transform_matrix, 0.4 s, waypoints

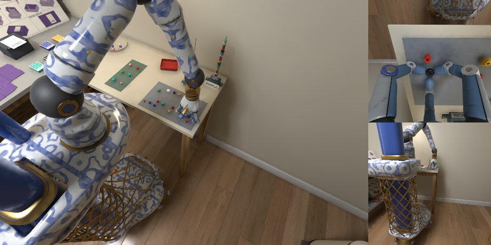R 396 -234 782, 0 -1 -100, 50 86 0, 20, tips 0 -18 133, 16 9 132, -16 9 133. Base. Camera -61 -405 1479, 50 21 -84, 47 -88 6
matrix: -0.863 0.504 0.003 0.396 0.504 0.863 -0.007 -0.234 -0.006 -0.005 -1.000 0.782; gripper: 0.020; thumb: 0.000 -0.018 0.133; index: 0.016 0.009 0.132; middle: -0.016 0.009 0.133
base: 0.000 0.000 0.000

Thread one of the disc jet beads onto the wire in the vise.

matrix: -0.864 0.504 -0.001 0.396 0.504 0.864 0.000 -0.234 0.001 0.000 -1.000 0.780; gripper: 0.013; thumb: 0.000 -0.016 0.132; index: 0.014 0.007 0.132; middle: -0.013 0.008 0.132
